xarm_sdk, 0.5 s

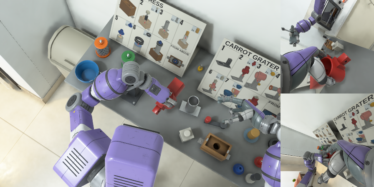R 493 -40 325, -70 71 -13, 68 58 -45, 90, tips 15 -5 124, 24 100 125, 6 100 125, -10 40 66. L 448 178 128, 41 -13 -90, -1 99 -15, 66, tips 16 -6 124, 24 -87 125, 6 -88 125, -10 -42 57. Base. Camera 71 -55 1369, 24 24 -94, 69 -72 -1
right.set_servo_cartesian([492.9, -40.0, 324.9, -105.9, -62.2, 58.8])
right.set_gripper_position(796)
right.move_thumb(15.1, -5.4, 124.1)
right.move_index(24.1, 99.6, 125.3)
right.move_middle(6.1, 99.5, 125.3)
right.move_ring(-10.1, 40.2, 66.0)
left.set_servo_cartesian([447.5, 178.2, 127.9, -170.5, 23.8, -175.6])
left.set_gripper_position(588)
left.move_thumb(15.8, -6.1, 124.5)
left.move_index(23.7, -87.4, 125.3)
left.move_middle(5.7, -87.5, 125.1)
left.move_ring(-10.1, -41.8, 57.0)
base.move(0.0, 0.0, 0.0)

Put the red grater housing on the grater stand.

right.set_servo_cartesian([492.8, -40.2, 324.9, -106.0, -62.2, 58.8])
right.set_gripper_position(795)
right.move_thumb(15.1, -5.1, 124.7)
right.move_index(24.2, 99.5, 125.3)
right.move_middle(6.1, 99.3, 125.3)
right.move_ring(-10.1, 40.3, 65.9)
left.set_servo_cartesian([442.3, 152.7, 169.4, -159.9, 39.7, -182.5])
left.set_gripper_position(456)
left.move_thumb(17.6, -43.7, 117.4)
left.move_index(21.9, -68.0, 123.4)
left.move_middle(5.8, -67.9, 121.3)
left.move_ring(-10.1, -42.8, 56.0)
